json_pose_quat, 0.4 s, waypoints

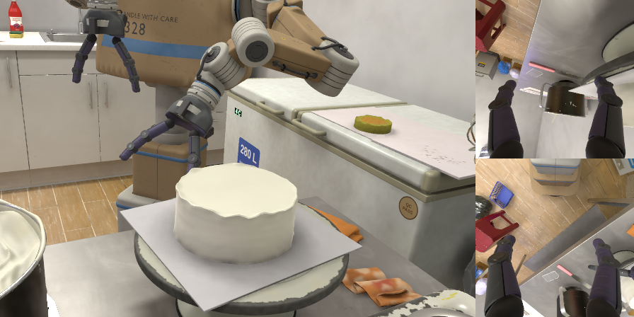R 346 7 1073, 0 0 -100, 0 100 0, 126, tips 0 -74 146, 0 74 147. L 513 216 969, 61 -28 -74, 26 95 -15, 126, tips 0 75 146, 0 -74 147. Camera 1149 550 1281, -89 -26 -37, -30 95 7
{"right": {"position": [0.346, 0.007, 1.073], "rotation": [0.001, 0.001, -1.000, 0.001], "gripper": 0.126, "thumb": [0.000, -0.074, 0.146], "index": [0.000, 0.074, 0.147]}, "left": {"position": [0.513, 0.216, 0.969], "rotation": [0.342, 0.098, 0.927, -0.116], "gripper": 0.126, "thumb": [0.000, 0.075, 0.146], "index": [0.000, -0.074, 0.147]}}

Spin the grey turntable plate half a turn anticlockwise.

{"right": {"position": [0.347, 0.007, 1.074], "rotation": [0.000, 0.000, -1.000, 0.000]}, "left": {"position": [0.451, 0.280, 0.969], "rotation": [0.333, 0.099, 0.930, -0.124], "thumb": [0.000, 0.072, 0.146]}}
